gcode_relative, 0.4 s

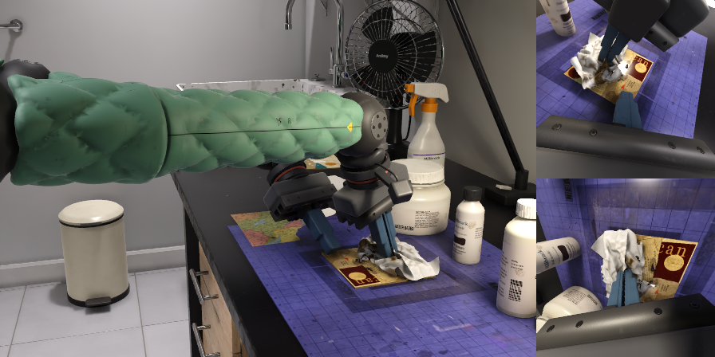R 1135 -98 791, 33 9 -94, -89 -31 -34, 2. L 1065 -43 780, 28 -72 -64, -93 -36 0, 0. Camera 743 -851 1144, 25 93 -28, 96 -27 -1

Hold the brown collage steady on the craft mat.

T1 G91 G1 X0.1 Y0.3 Z43.1 A0.0 B0.0 C0.0 S0.0
